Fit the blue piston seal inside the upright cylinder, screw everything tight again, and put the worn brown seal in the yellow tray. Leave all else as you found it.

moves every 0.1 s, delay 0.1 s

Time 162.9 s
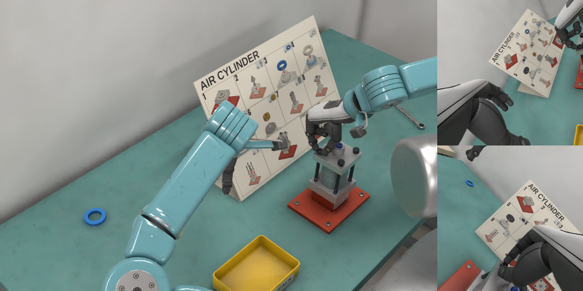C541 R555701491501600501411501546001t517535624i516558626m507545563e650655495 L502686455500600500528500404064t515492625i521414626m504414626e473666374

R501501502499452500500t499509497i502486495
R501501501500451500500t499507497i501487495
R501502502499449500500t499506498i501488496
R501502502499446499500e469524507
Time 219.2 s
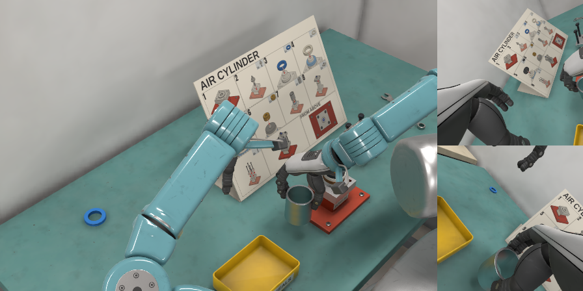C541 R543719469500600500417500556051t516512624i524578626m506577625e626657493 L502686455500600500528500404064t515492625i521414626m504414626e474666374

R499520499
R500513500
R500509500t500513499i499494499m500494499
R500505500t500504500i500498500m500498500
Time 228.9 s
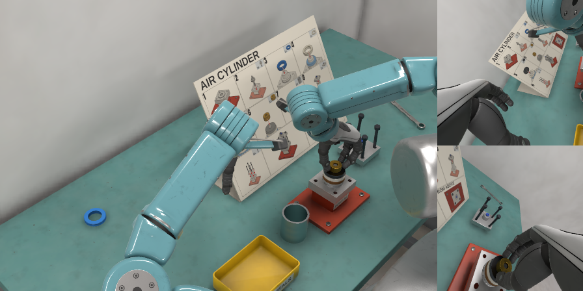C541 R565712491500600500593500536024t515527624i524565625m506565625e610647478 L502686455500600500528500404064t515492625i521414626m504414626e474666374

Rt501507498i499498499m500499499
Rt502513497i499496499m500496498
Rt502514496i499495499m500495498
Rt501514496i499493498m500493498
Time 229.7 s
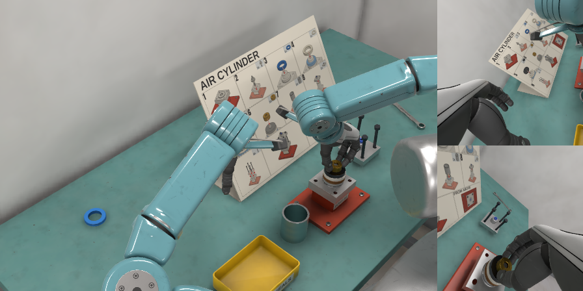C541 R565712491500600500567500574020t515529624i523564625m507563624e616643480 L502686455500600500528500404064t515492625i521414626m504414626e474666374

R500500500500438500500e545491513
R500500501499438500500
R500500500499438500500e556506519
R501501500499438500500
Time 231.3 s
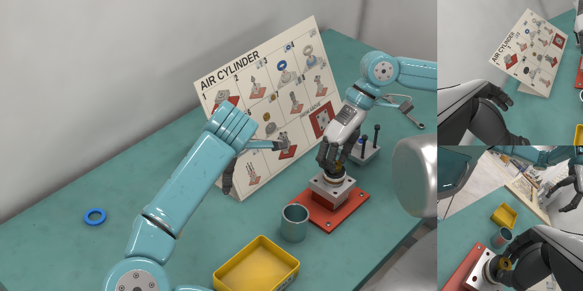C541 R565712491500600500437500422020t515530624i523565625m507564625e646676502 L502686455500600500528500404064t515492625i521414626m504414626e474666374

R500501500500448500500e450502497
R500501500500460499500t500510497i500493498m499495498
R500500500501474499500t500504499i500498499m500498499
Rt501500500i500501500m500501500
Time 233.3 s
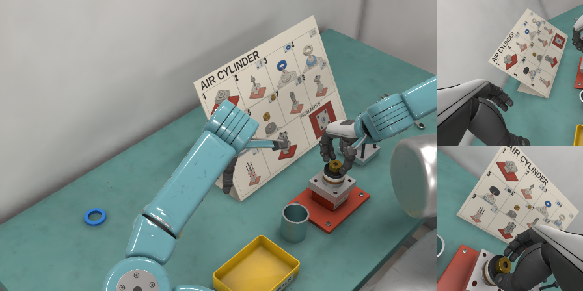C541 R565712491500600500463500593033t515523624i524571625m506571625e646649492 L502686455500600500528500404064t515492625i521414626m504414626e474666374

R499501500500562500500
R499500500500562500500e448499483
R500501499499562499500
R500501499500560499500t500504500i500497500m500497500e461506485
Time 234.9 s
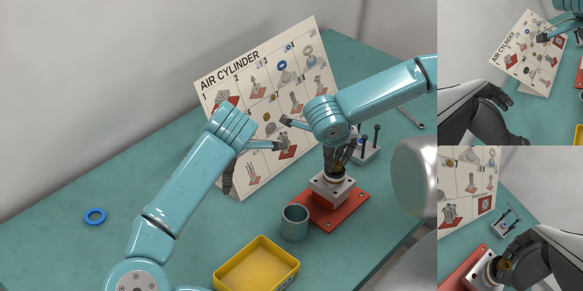C541 R565712491500600500548500588019t516529624i523564625m506564625e621642482 L502686455500600500528500404064t515492625i521414626m504414626e473666374

R501500501500438500500
R501500500500438500500e557507519
R501500500499437500500
R501500500499439500500t498514496e558522517
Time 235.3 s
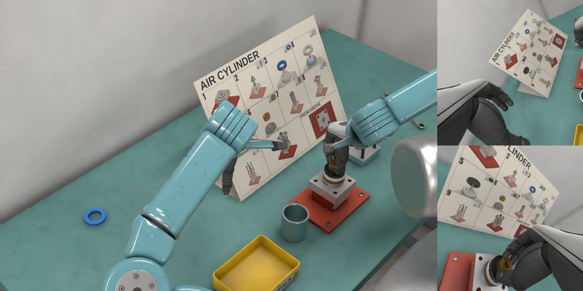C541 R565712491501600500461500592019t517530624i523564625m506564625e643645489 L502686455500600500528500404064t515492625i521414626m504414626e474666374

R501500501500441501500
R501500501500445501500
R501500501500450501500
R500500502499453500500
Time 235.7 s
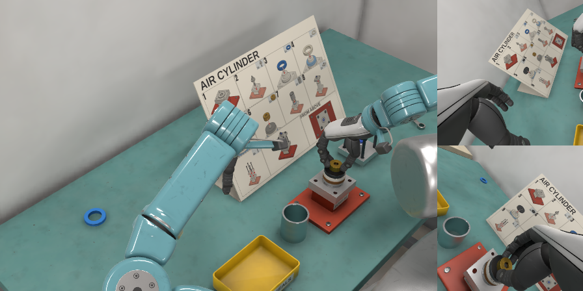C541 R565712491501600501407500537019t516530624i523564625m506564625e660656495 L502686455500600500528500404064t515492625i521414626m504414626e474666374

R500500502499453500500e507534512
R500500502499453501500
R501501502500451501500
R500501501500448500500
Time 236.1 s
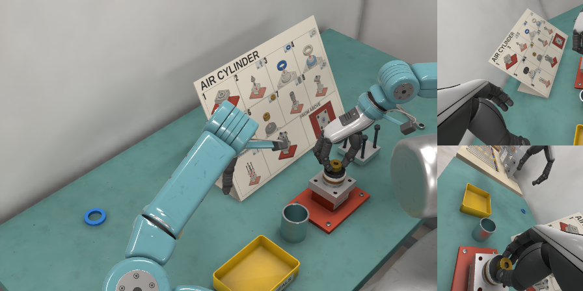C541 R565712491500600500402500479019t516530624i523564625m506564625e660666498 L502686455500600500528500404064t515492625i521414626m504414626e473666374

R500501501500445499500
R500501501499441499500
R500500501499440500500e446508500
R499500501499449500500t497513496
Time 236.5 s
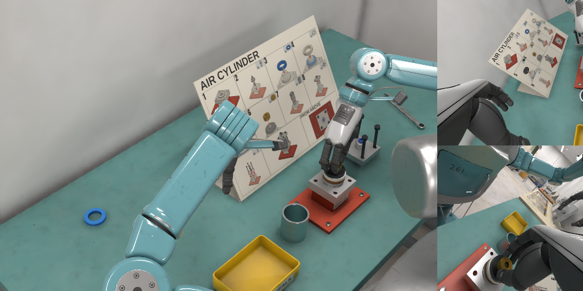C541 R565712492500600500457500410019t516530624i523564625m506565625e641676501 L502686455500600500528500404064t515492625i521414626m504414626e474666374

R499500500500461500500t498510497i500495498m500495498
R500500500500475499500t500503499i500498499m500498499
R500500500500491499500t501500500i500501500m500501500
R500500500500520499500t501499500i499502500m500501500e519498503
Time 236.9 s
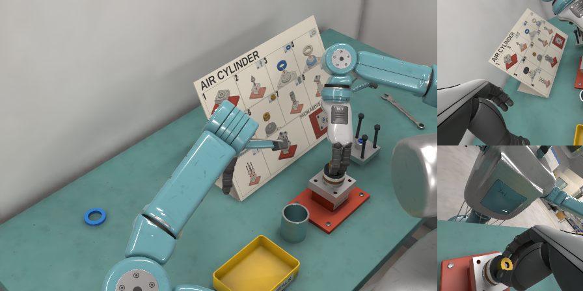C541 R565712491500600500494500400021t516530624i524564625m506566625e630676500 L502686455500600500528500404064t515492625i521414626m504414626e474666374

R500500500501546500500t500498500i500502500m500502500
R501500501501559500500t500498500i500502500m500502500e558494504
R501500500500562501500t500496500i500504500m500504500
R500500500499558501500m500503500e549486495
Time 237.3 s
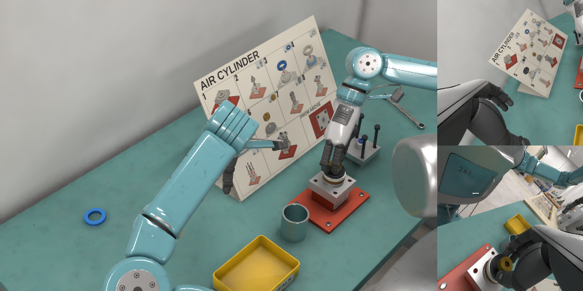C541 R565712492501600502428502431027t516527624i524568625m506569625e650674501 L502686455500600500528500404064t515492625i521414626m504414626e474666374

R500499499499554501500e537477491
R500499499499551501500t500498500
R500499499500548502500e516471488
R500500499500546501500
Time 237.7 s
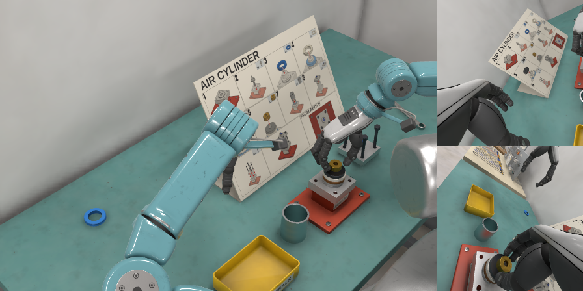C541 R565712491501600500400501490032t516524624i524571625m506571625e660667499 L502686455500600500528500404064t515492625i521414626m504414626e473666374

R500499499500547501500t499499500m501500500
R499500499500548501500
R499500500500550501500e472473491
R499499500500555500500
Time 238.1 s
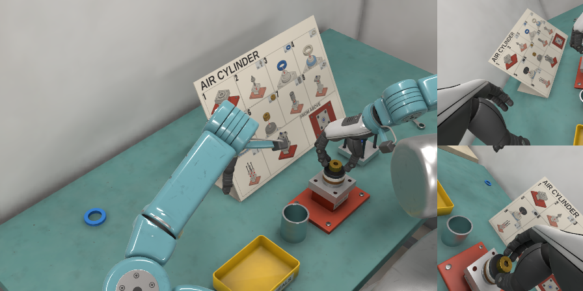C541 R565712491500600500422500562033t515523624i524571625m507571625e655653494 L502686455500600500528500404064t515492625i521414626m504414626e474666374

R499499500500560500500e448472486
R499499500500562500500
R499500500500563500500e441484481
R499501500500563500500
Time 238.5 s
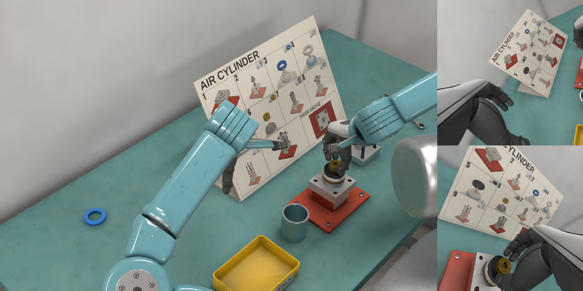C541 R565712491500600500486500599033t515523624i524571625m507571625e639645489 L502686455500600500528500404064t515492625i521414626m504414626e474666374

R500500499500562499500e448497480
R500500499499562499500e454501481
R499500499500559499500t500503500i500496500m500495500
R499501499500551499500t500504500
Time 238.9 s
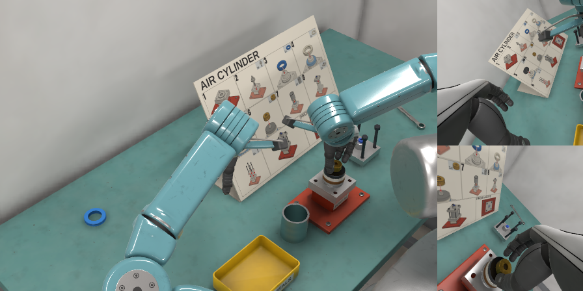C541 R565712491500600500576500565031t515524624i524570625m507570625e615644480 L502686455500600500528500404064t515492625i521414626m504414626e474666374

R500501499500538500500i500496500m500495500
R500500500500519500500t500503500i500496500m500496500
Rt500503500i500496500
R500500500500500500500i500499500m500498499
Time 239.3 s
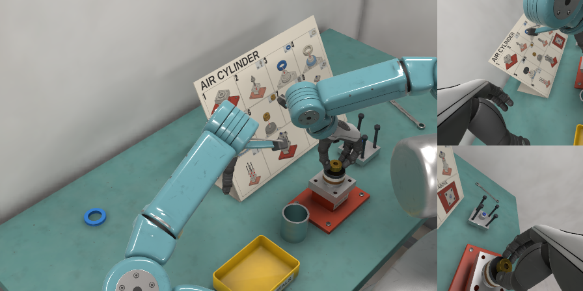C541 R565712491500600500594500535024t515526624i524565625m507565626e610647479 L502686455500600500528500404064t515492625i521414626m504414626e474666374

Rt501506498i500499499m499497498
R500500500500498500500
R500500500500480500500t501508498i500497499m500496499e508492499
R500500500500456500500t501509498i499496499m500495499
R501500500500442500500t500510498i499495499
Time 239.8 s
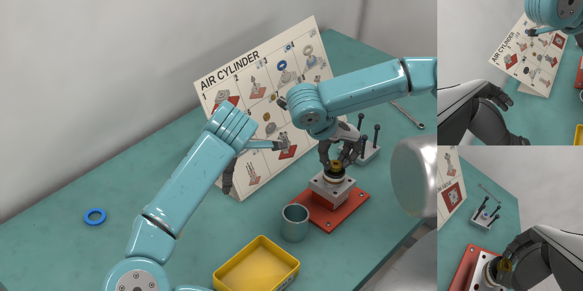C541 R565712491500600500589500545021t515528624i524565625m506564625e611646479 L502686455500600500528500404064t515492625i521414626m504414626e474666374

R501500500500439500500t500511498i499495499m500494498e539488510
R500500500500439500500t500513497i499494499m500494498
R501500500500438500500t500515496m500494498e551499516
R501500500499438500500
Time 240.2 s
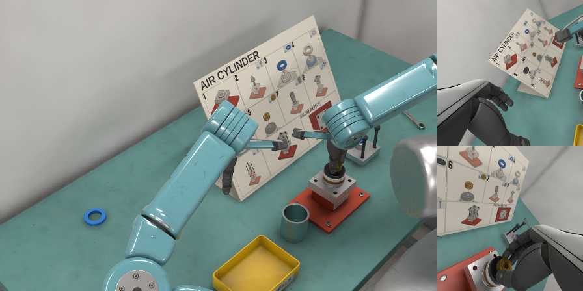C541 R565712491500600500524500597020t516528624i523564625m506563625e626642483 L502686455500600500528500404064t515492625i521414626m504414626e473666374

R501500500499439500500t499515496i499494498e558517519
R501500501499440500500t499514496i499493498m500493497
R501500501499442500500e552527514
R501500501500446501500
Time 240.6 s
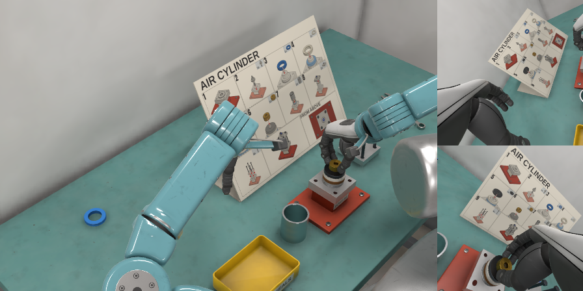C541 R565712491501600500440501580020t516529624i524564625m506563625e649648491 L502686455500600500528500404064t515492625i521414626m504414626e473666374

R501501501500451501500
R501500501499454500500
R501500501499454500500e506537514
R501501502499453500500t498513496
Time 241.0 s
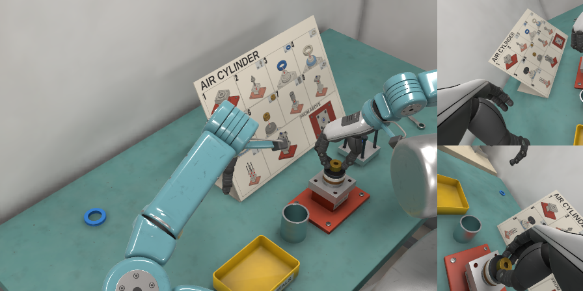C541 R565712491500600501401500510020t516530624i524564625m506564625e661663497 L502686455500600500528500404064t515492625i521414626m504414626e474666374

R501501502499451500500
R500501501499447499500
R500501501499443499500
R500501501499440499500e449513504
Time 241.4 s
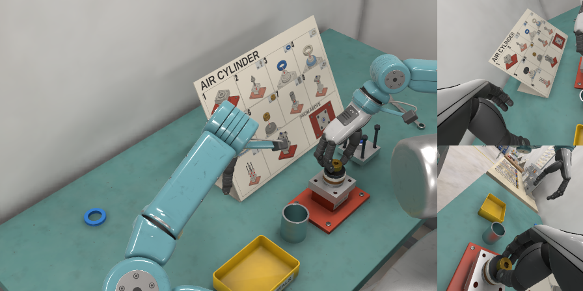C541 R565712491500600501419500441020t516530624i524564625m506564625e651674501 L502686455500600500528500404064t515492625i521414626m504414626e474666374

R500500501499441499500
R500500501500451499500
R500500500500464499500t499508498i499495499m500494498
R500500500500478499500t500502500i500499500m500499500e478497495
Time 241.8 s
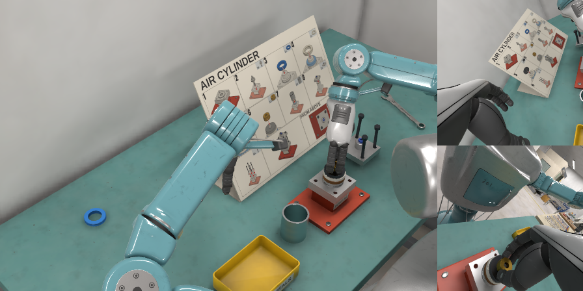C541 R565712491499600500476500403020t515530624i524564625m506564625e635676501 L502686455500600500528500404064t515492625i521414626m504414626e474666374

R500501500500496499500t500499500i500501500m500501500
R500501501501526499500t500499500i500502500m500502500
R501501501501550500500t500498500i500502500m500502500e550496506
R502500501500561500500t500498500i500502500m500502500
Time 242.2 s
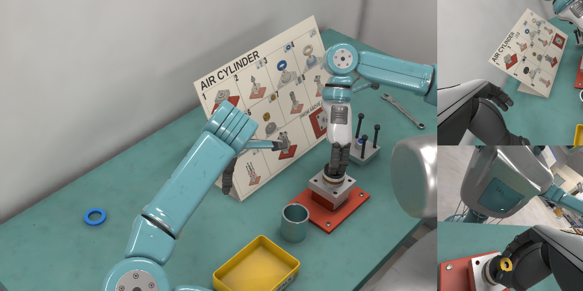C541 R565712492500600501470501404024t515528624i524567625m506566626e639675501 L502686455500600500528500404064t515492625i521414626m504414626e474666374

R501499500499561501500t500497500i500504500m500504500
R499499499499558501500m500503499e546484494
R500499499499554501500e536474490
R500499499500551501500t500498500
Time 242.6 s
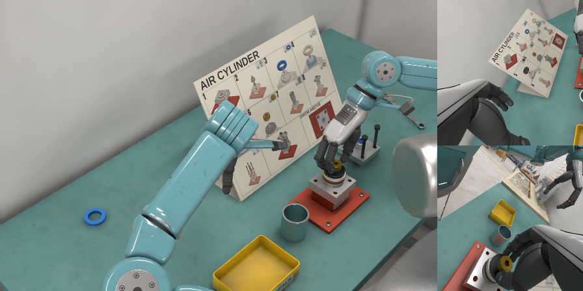C541 R565712492501600501413501450030t515525624i524570626m506570625e655672500 L502686455500600500528500404064t515492625i521414626m504414626e474666374

R500499499500548501500
R500500499500546501500
R500500499500546501500e493472490
R499499499500547501500t500499500
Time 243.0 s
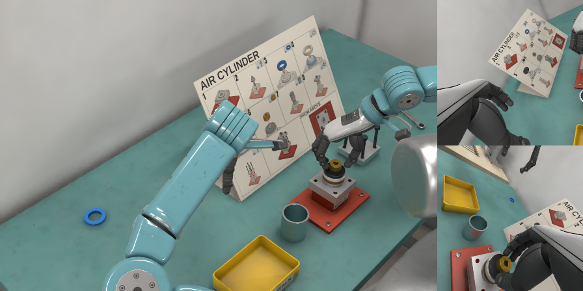C541 R566712492501600500402501518032t515524624i524571626m506571625e661660496 L502686455500600500528500404064t515492625i521414626m504414626e474666374

R499499499500551501500
R499500500500557501500e457471488
R499500500500561500500
R499499500500562500500e441478482
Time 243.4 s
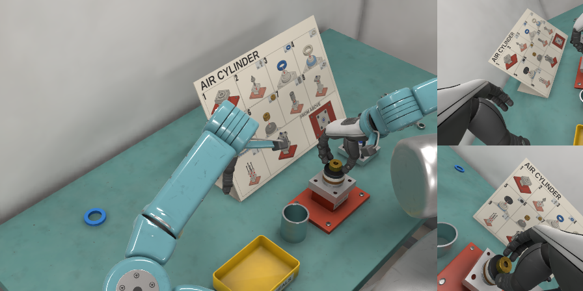C541 R565712491500600500449500586033t515523624i524571626m506571625e644646490 L502686455500600500528500404064t515492625i521414626m504414626e474666374

R499500500500562500500
R500500500500563499500e444493481
R500501499500563499500e447497479
R499501499500562499500
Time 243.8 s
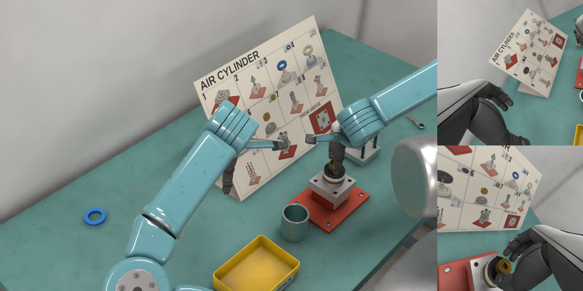C541 R565712492500600500535500594033t515523624i524571626m506571625e622642482 L502686455500600500528500404064t515492625i521414626m504414626e474666374

R499500499500557500500t500504500i500494500m500496500e464509488
R500500499499549500500
R500500499500534500500t500504500i500494499m500496500
R500501499500516499500t500499500i500497499m500496500
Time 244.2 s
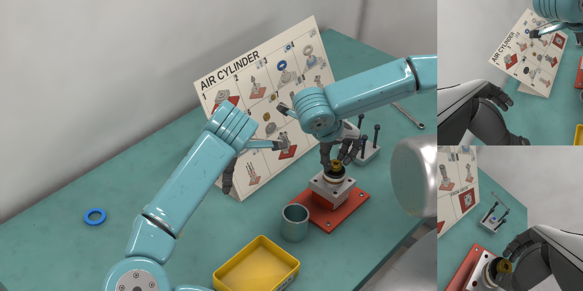C541 R565712491500600500588500548027t515525624i524567626m506568625e612645479 L502686455500600500528500404064t515492625i521414626m504414626e474666374

Rt501501500i500499500m500501500
R500500500500500500500t501506499i499498500m500499500
Rt501513497i499494499m500496498
R500500501500496500500t502515496i499493498m500494498
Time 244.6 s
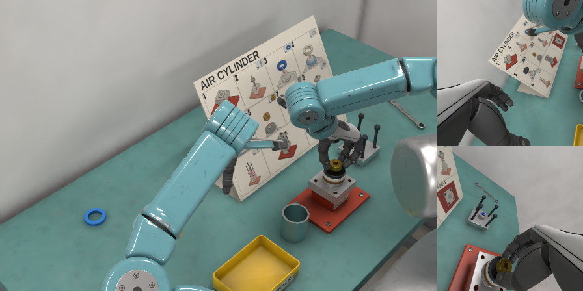C541 R565712491500600500594500535022t515528624i524564625m506565625e610647479 L502686455500600500528500404064t515492625i521414626m504414626e474666374

R500500501500475500500i499493498
R501500500500452501500t502514497i499492498m500495499e524485503
R501500500500441500500
R501500500500439500500i499492498
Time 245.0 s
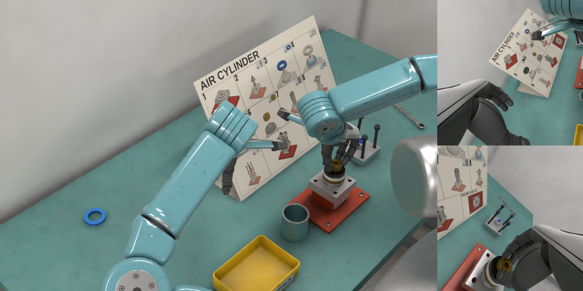C541 R565712491500600500560500580020t516528624i524563625m507564624e618642480 L502686455500600500528500404064t515492625i521414626m504414626e473666374

R500500500499438500500t500514496e547495515
R501500500499438500500
R501500500500438500500e557510519
R501501501500439500500
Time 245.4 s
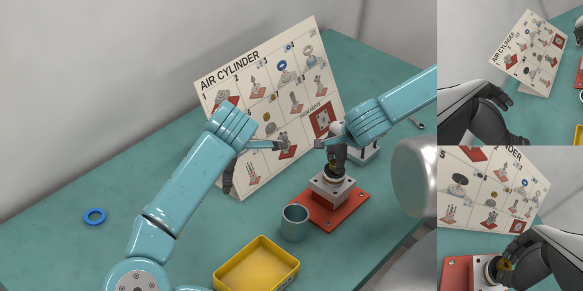C541 R565712491501600500475500597020t515529624i524563625m507564625e639643488 L502686455500600500528500404064t515492625i521414626m504414626e473666374

R501500501500441500500e554524516
R501500501499443500500
R501500501499447501500
R501501501499451501500e525528509
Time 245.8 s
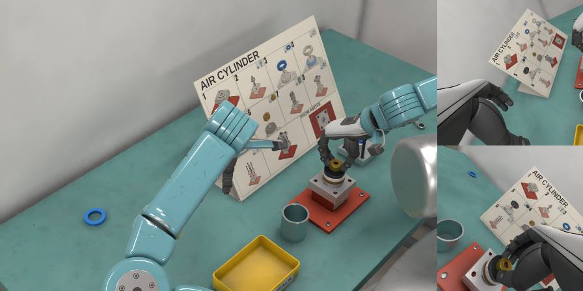C541 R565712491501600501412500548020t515529624i524563625m507564625e658654494 L502686455500600500528500404064t515492625i521414626m504414626e473666374

R500501501499453500500
R500500501499454500500e502537513 Le500499500
R500501502499453500500
R501501502499450500500
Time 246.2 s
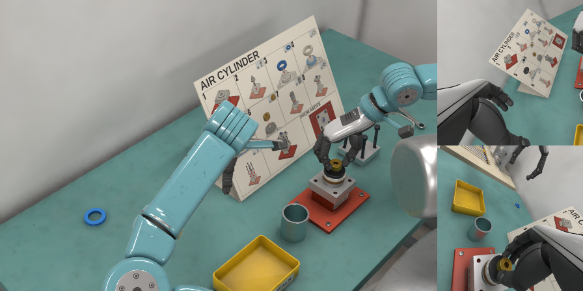C541 R565712491500600501402500482020t514529624i524563625m507565625e660667499 L502686455500600500528500404064t515492625i521414626m504414626e474666374

R500501501499446500500
R500501501499442500500
R500501501500439500500e448510503
R499501500500443500500
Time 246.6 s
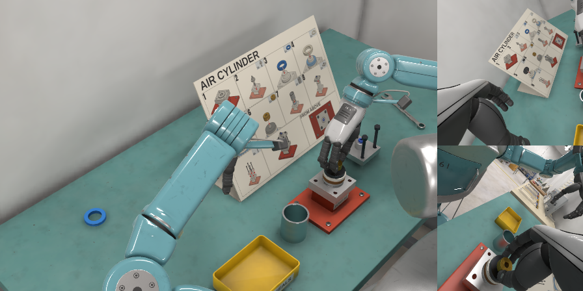C541 R565712491499600500437500422020t514529624i524563625m507565625e650675501 L502686455500600500528500404064t515492625i521414626m504414626e474666374

R499500500500454499500t503512496i498491497m499494497
R500500500500467499500t501507499i499495499m500497499
R500500500501481499500t500501500i500499500m500499500
R500500500501491499500t500499500i500501500m500502500
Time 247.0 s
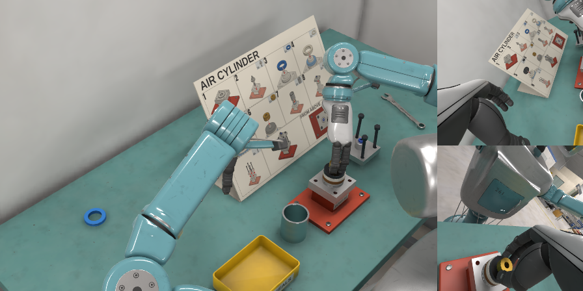C541 R565712491499600499493499400021t514528624i524563626m506565625e631676500 L502686455500600500528500404064t515492625i521414626m504414626e474666374

Rt500499500i500502500m500502500
Rt500498500i500503500m500503500
Rt500498500i500503500m500503500
Rt500494500i500508500m500506500
Rt501495500
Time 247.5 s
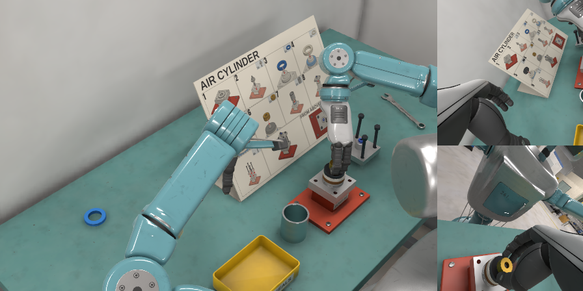C541 R565712491500600500497500400028t514525624i524567626m506569625e628676499 L502686455500600500528500404064t515492625i521414626m504414626e474666374

Rt501496500
hold
hold
hold
R500500500500510500500t500495500i500504499m500505500
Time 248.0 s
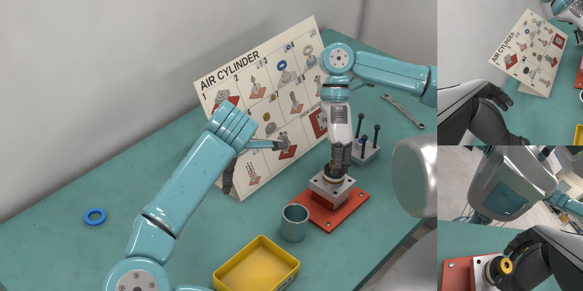C541 R565712491500600500497500400038t515521624i524574626m506573625e628676499 L502686455500600500528500404064t515492625i521414626m504414626e474666374

R500501500501533500500t500490500i500509499m500510500e533497506
R500501501501551500500t500490500i500509500
R501499500500558501500m500506500e556494503
R500499499499558501500
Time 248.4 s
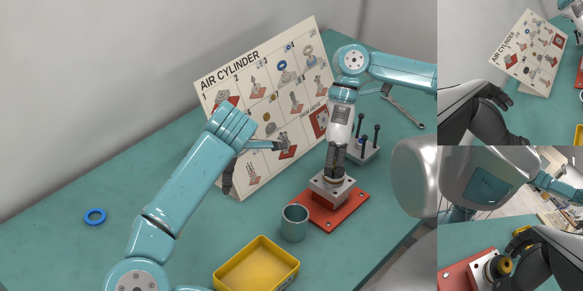C541 R565712492501600501458502409054t515513624i524581625m506581625e640675501 L502686455500600500528500404064t515492625i521414626m504414626e473666374

R500499499499556501500e545484494
R500500500500554501500e537475490
R500500500500550501500
R500499499500547502500e514470488
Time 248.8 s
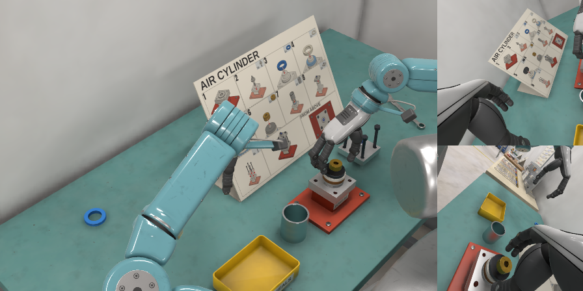C541 R565712492501600501403501477058t515510624i524583625m506583625e660666498 L502686455500600500528500404064t515492625i521414626m504414626e474666374

R500500499500545501500
R500499499500545501500
R500500500500543501500
R499499500500528501500
